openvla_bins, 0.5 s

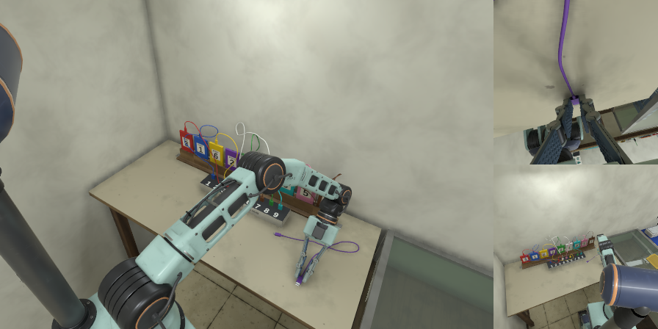R 179 349 922, -39 92 2, 84 36 -41, 15. Base. Camera 865, 3 -78 -62

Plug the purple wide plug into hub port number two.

121 75 98 142 133 122 15 128 128 128
